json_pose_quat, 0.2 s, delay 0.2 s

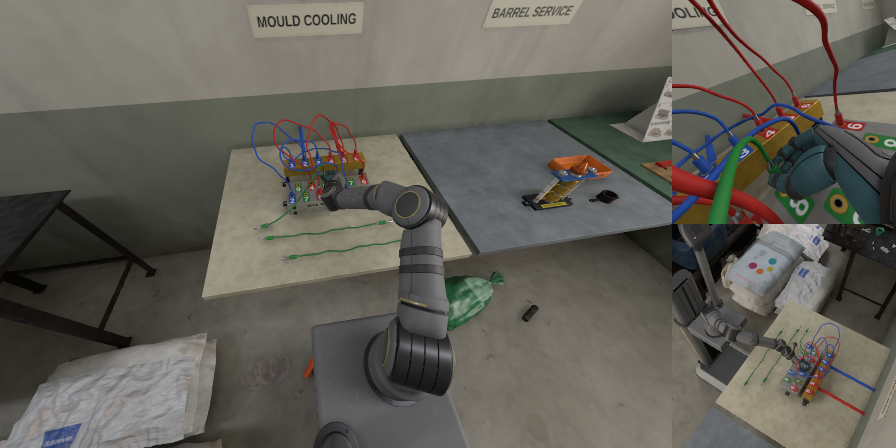R 717 85 98, 77 49 -40, 51 -86 -7, 7, tips 12 30 104, 20 50 105, 5 50 104. Base. Head -9 52. Camera 13 146 675, 62 -9 -78, -15 -99 0
{"arm": {"position": [0.717, 0.085, 0.098], "rotation": [0.173, -0.811, -0.206, -0.520], "gripper": 0.007, "thumb": [0.012, 0.030, 0.104], "index": [0.020, 0.050, 0.105], "middle": [0.005, 0.050, 0.104]}, "base": [0.000, 0.000, 0.000], "head": [-0.149, 0.899]}

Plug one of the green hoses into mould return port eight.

{"arm": {"position": [0.720, 0.087, 0.100], "rotation": [0.168, -0.766, -0.211, -0.584], "gripper": 0.013, "thumb": [0.012, 0.027, 0.104], "index": [0.020, 0.053, 0.105], "middle": [0.005, 0.053, 0.104]}}
